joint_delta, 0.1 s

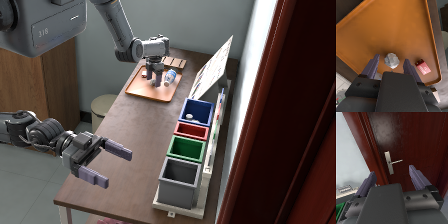R joints -33 19 -12 134 21 -12 6, 438 -246 1168, 100 0 -4, 0 -100 0, 94. L joints 12 14 91 63 46 -72 106, 69 678 806, 0 0 -100, -88 47 0, 69. Torso joints 602. Base. Camera 775 -765 1797, -31 74 -59, 89 44 9

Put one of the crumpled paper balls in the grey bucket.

L503500505496494508501500 B500500500
